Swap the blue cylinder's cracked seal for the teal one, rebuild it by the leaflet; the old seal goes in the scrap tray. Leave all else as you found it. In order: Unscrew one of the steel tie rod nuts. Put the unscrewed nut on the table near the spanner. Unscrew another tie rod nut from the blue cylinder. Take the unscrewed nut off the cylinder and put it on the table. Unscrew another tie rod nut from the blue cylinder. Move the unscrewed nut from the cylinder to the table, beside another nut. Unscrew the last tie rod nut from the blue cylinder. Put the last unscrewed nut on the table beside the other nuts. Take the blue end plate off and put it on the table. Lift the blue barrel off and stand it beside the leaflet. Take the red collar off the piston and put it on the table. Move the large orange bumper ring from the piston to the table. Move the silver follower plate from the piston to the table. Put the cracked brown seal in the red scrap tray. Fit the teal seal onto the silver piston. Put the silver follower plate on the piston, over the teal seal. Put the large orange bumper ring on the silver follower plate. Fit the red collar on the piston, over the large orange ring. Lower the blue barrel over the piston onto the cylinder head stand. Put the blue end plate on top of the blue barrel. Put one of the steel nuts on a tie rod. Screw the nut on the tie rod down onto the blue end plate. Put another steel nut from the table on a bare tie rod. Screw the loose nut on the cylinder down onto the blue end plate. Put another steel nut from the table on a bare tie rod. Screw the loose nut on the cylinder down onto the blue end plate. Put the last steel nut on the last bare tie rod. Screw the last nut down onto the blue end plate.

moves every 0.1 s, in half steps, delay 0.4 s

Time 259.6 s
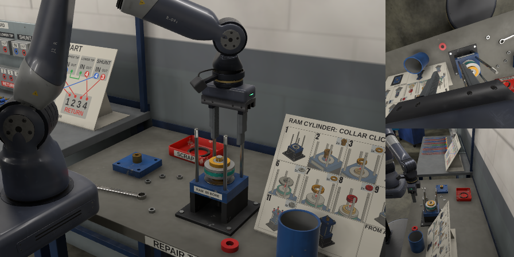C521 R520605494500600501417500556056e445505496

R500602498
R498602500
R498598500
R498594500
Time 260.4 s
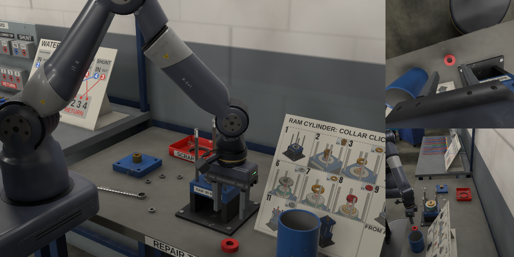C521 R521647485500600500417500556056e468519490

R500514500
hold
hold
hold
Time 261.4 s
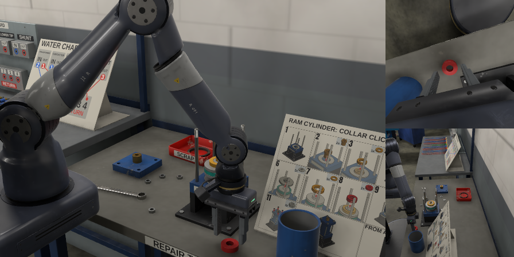C521 R521661485500600500417500556056e478529489

hold
hold
R500498500500500500471
hold
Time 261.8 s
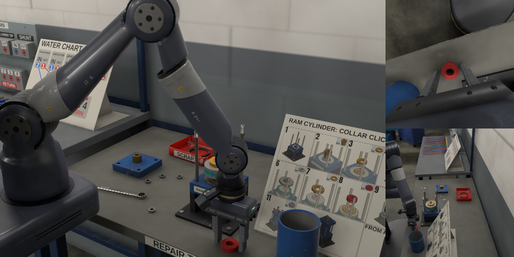C521 R521666485500600500417500556056e481533489

hold
hold
hold
hold
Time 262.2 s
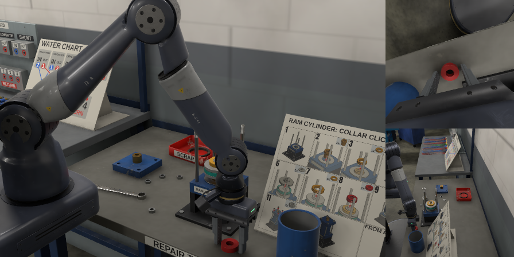C521 R521667485500600500417500556051e481533489

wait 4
R498480500
R498456500
R498434500
R498422500
R500408500
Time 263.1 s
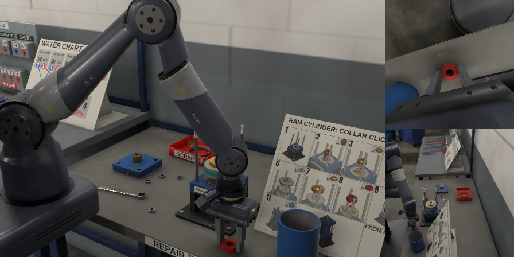C521 R521667485500600500417500556041e481533489

R498400500
R498396504
R499396508
R499398514
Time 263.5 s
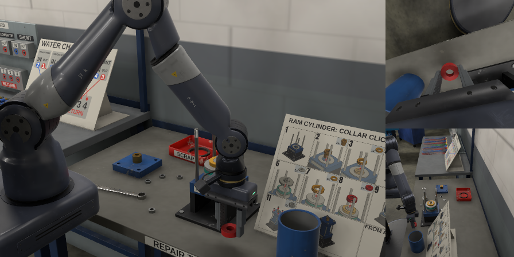C521 R521654485500600500417500556041e474525490

R497398520
R496404528
R497406538
R496412554
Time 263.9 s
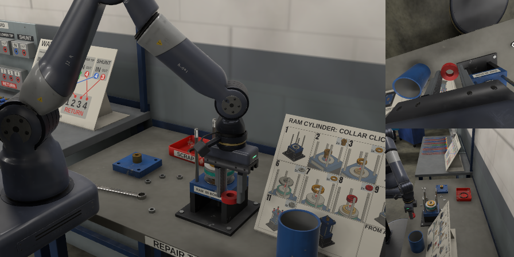C521 R521632486500600500417500556041e460514491

R493424569
R491448583
R490466593
R490490593
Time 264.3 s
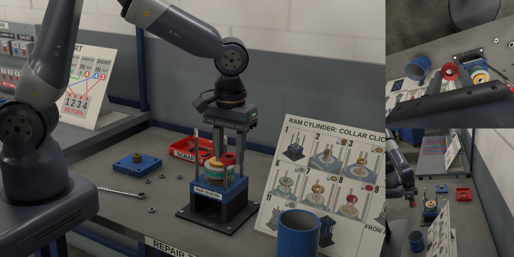C521 R520610492500600500417500556041e448506495

R492506585
R493520569
R493524547
R496532526
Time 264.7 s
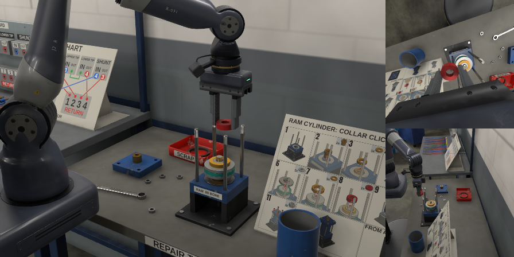C521 R519598509500600500417500556041e442504500

R499542510
R500556502
R498568500
R498570500
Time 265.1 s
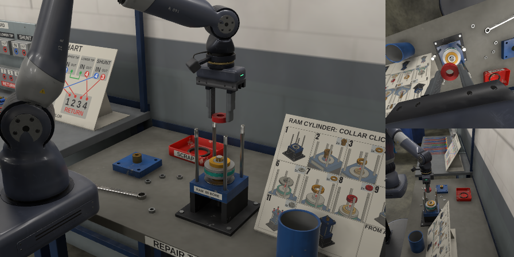C521 R517601524500600500417500556041e443505505

R498562498
R500548498
R500532498
R498516500
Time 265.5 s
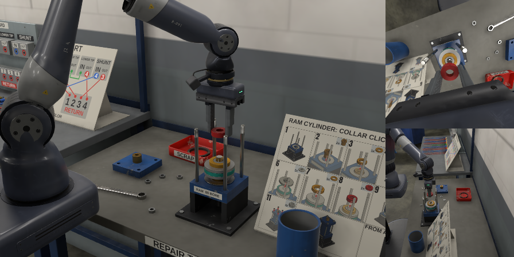C521 R517613526500600500417500556041e449508507

hold
hold
hold
R500498498
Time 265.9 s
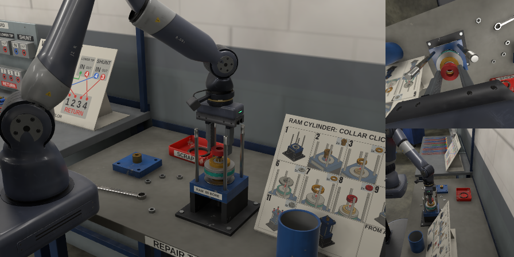C521 R517624526500600500417500556041e455511509

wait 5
R500502500
R500506500
R498508500
R498508498
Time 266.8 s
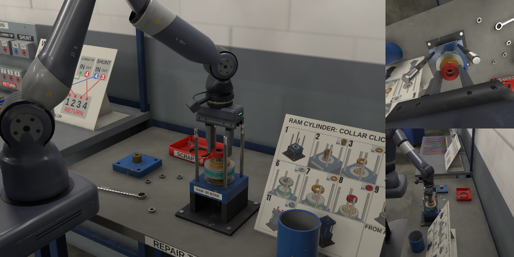C521 R517625526500600500417500556041e455511509

R498510498
R500510500
R500510500
R500508500
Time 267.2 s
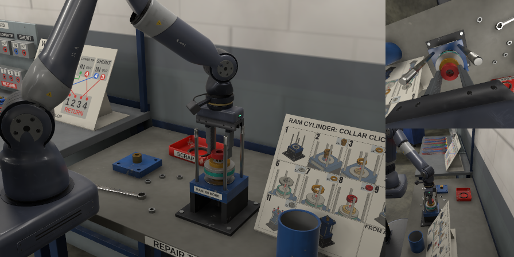C521 R517626526500600500417500556041e455511509

R500508500
R498512500
R498518500
R498522498
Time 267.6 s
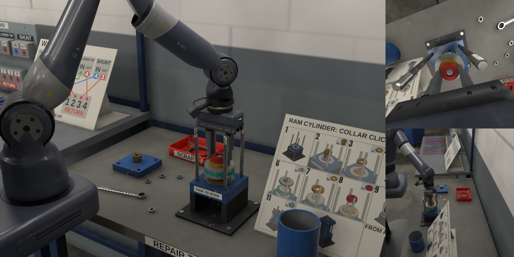C521 R517628526500600500417500556041e457512509

R498522498
hold
hold
hold
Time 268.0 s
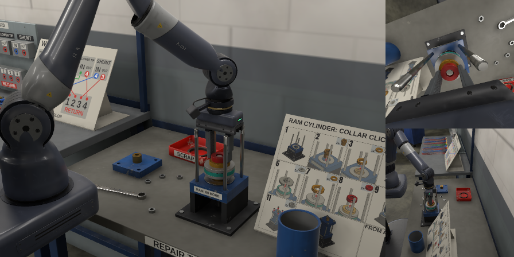C521 R517629526500600500417500556042e457512509

hold
hold
R500500500500500500500
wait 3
R500500500
hold
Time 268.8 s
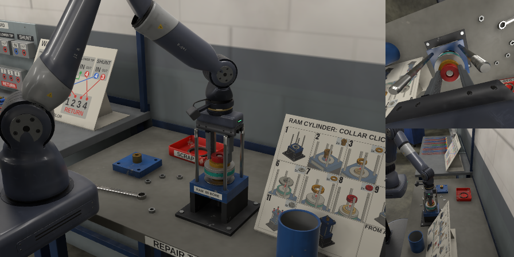C521 R517629526500600500417500556041e457513509

hold
hold
R500500500500500500513
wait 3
R498496498
R498490498
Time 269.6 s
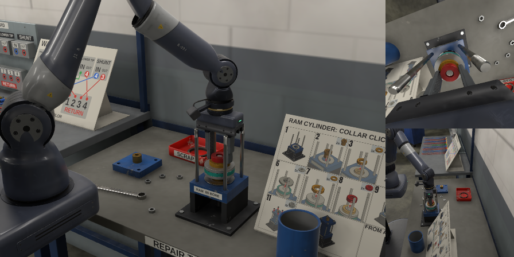C521 R517629526500600500417500556049e457513509

R498482498
R498476498
R498476498
R500486498
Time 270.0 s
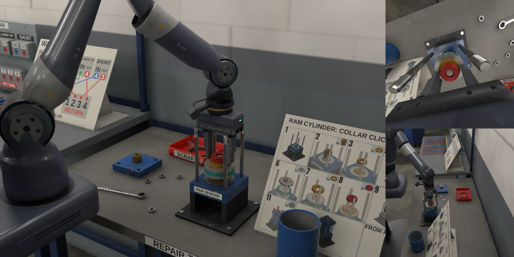C521 R517629526500600500417500556054e457513509

hold
hold
R498498500500500500462
hold
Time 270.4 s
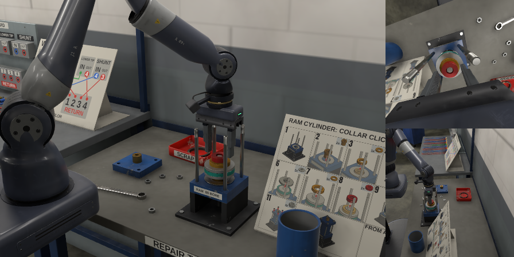C521 R517624526500600500417500556054e455511509

hold
hold
hold
hold
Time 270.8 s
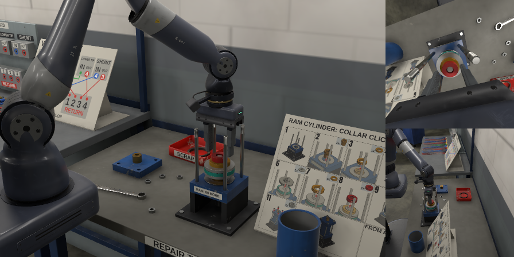C521 R517624526500600500417500556047e454511508

hold
hold
hold
hold
